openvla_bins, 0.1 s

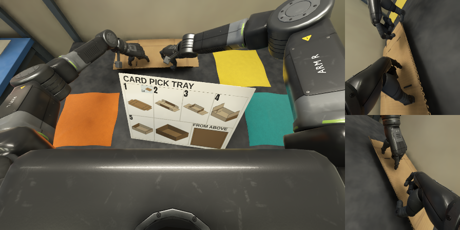R -25 -278 687, -8 30 95, -64 -75 19, 29, tips 17 16 107, 16 77 107, 6 43 74, -10 41 66, -21 39 60. L -192 -314 737, -7 9 99, -96 25 -9, 64, tips 17 9 122, 15 -96 126, 6 -44 75, -10 -40 66, -22 -39 60. Base. Head 0 66. Camera 574, 0 -39 -92

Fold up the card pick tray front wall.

128 126 128 128 128 128 72 128 128 128 128 128 128 128 128 128 128 128 128 128 128 128 128 128 128 128 128 128 161 128 128 128 128 128 128 128 128 128 128 128 128 128 128 128 128 128 128 128 128
